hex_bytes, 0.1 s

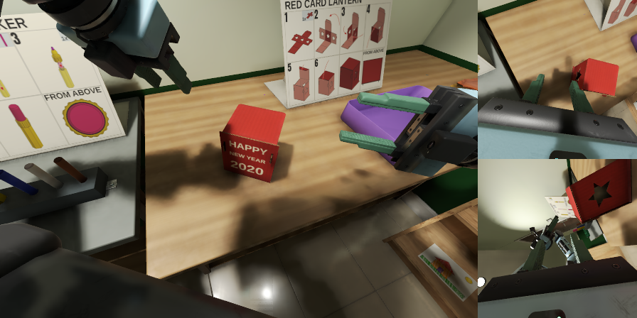R 176 165 211, -95 0 32, -7 98 -19, 50. L -116 146 286, 18 85 50, 94 -1 -33, 50. Base. Head 14 51. Camera 1143, 0 77 63, 100 0 0

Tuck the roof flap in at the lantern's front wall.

done
